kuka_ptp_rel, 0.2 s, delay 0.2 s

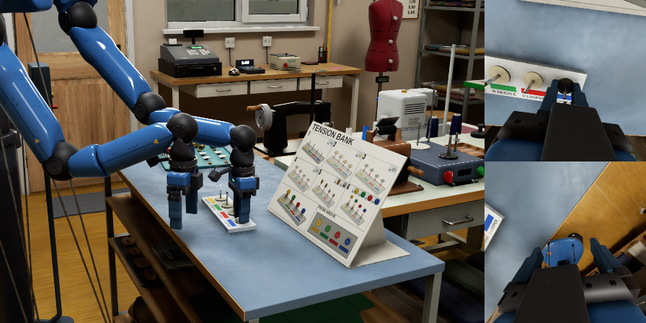R joints -9 23 91 0 -114 9, 556 -139 102, 0 0 -100, 0 -100 0, 94. L joints -15 42 47 0 -89 51, 646 68 34, 0 0 -100, 59 -81 0, 29. Torso joints 745. Base. Camera 1058 -1391 652, -26 92 -29, 96 27 1

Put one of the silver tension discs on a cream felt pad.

L: PTP_REL {A1 0.00, A2 0.03, A3 -0.09, A4 -0.01, A5 0.05, A6 0.00}
L: GRIP(39.9)
